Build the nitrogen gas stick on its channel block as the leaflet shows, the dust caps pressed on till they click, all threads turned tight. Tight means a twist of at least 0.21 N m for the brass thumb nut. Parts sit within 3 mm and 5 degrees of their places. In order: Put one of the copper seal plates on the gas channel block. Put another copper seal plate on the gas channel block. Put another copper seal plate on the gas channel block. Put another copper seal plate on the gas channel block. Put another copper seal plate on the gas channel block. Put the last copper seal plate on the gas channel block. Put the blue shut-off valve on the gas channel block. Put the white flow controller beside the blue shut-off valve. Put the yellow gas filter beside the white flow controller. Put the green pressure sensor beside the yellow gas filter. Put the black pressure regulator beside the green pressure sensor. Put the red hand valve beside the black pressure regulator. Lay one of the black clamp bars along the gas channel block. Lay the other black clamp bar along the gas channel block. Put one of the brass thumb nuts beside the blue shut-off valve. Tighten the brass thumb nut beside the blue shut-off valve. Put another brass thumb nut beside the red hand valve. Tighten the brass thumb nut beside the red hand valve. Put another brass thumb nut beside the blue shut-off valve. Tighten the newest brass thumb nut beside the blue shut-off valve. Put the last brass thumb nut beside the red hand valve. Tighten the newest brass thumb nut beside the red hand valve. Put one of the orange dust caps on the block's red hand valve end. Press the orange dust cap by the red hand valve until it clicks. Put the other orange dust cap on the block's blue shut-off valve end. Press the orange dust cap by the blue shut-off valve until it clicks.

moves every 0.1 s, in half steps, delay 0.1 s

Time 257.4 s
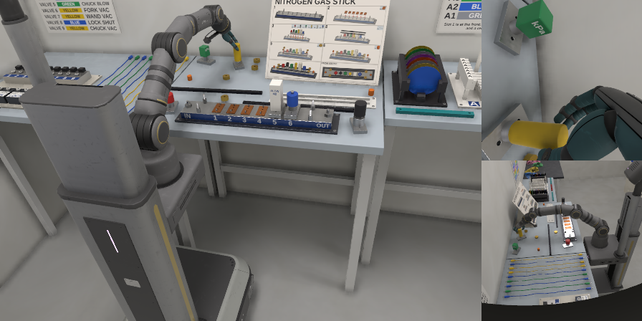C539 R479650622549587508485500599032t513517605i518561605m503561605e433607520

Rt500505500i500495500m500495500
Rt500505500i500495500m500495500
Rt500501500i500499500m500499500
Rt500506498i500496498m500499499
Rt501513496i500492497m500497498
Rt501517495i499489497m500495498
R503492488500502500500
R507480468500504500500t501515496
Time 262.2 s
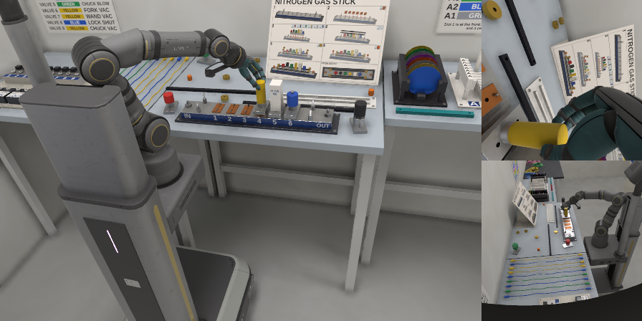C539 R498639512548587485531499595024t513521604i518557605m504557605e405585451

R500504500
hold
hold
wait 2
R502500501502500501500t500508498i499494498m500497499
Rt499500500i500499500m500499500
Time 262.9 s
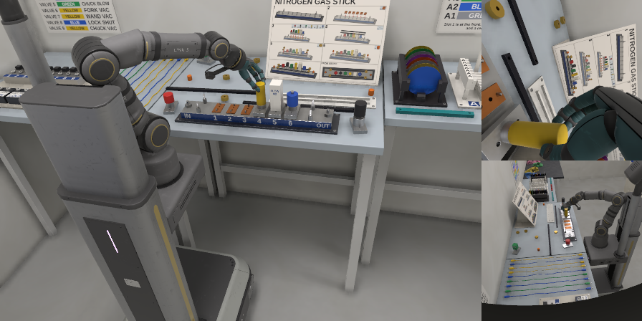C539 R498641512548587485531499595024t513521604i518557605m504557605e405585451

Rt500499500i500501500m500501500
R499500502500500500500t500499500i500502500m500502500
Rt500499500i500503500m500503500
Rt500498500i500503500m500503500
R502500501t500492500i500508500m500508500
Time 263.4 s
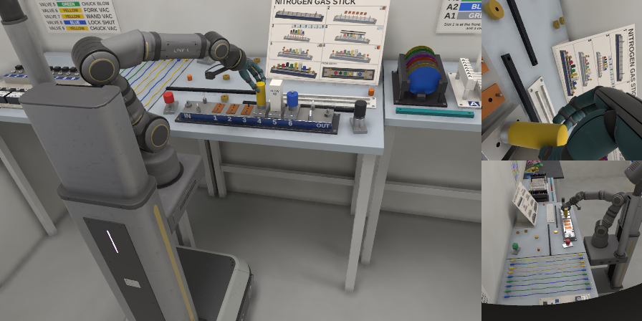C539 R498641512548587486531498595029t513518604i518560605m504560605e405585451

Ri500508500m500508500
hold
Ri499503500
hold
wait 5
R501486503
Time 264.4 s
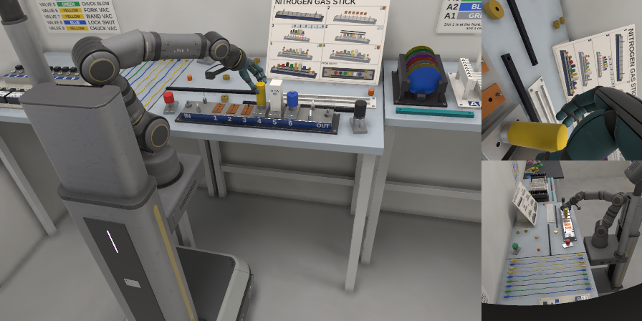C539 R498641512547587486531499595045t513510604i517568605m504568605e405585451

R501460503
R502436501
R500426500
R500438500
R502462501
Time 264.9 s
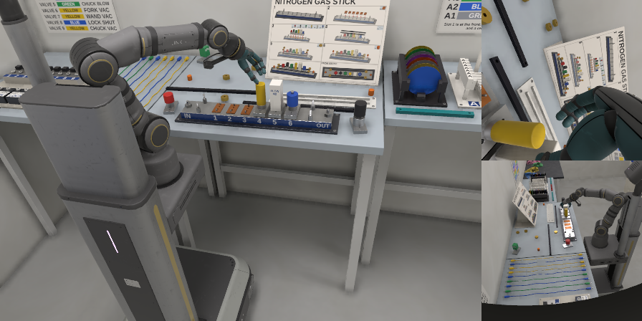C539 R498631512548587486531499595045t513510604i517568605m504568605e405585450

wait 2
R501500503
hold
B500501500
B500509500
B500523500
